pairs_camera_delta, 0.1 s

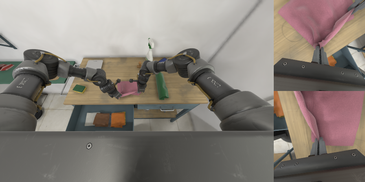R 15 5 818, -17 53 83, -13 -85 51, 3. L -150 40 777, 20 34 92, 70 61 -38, 3. Base. Head 0 59. Camera 1574, 0 -52 -86

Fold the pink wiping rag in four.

R: position x=+1 y=+0 z=+0 grip=-1 | L: position x=+0 y=+0 z=+0 rotation rx=+0.0 ry=+0.0 rz=+0.1 grip=-3
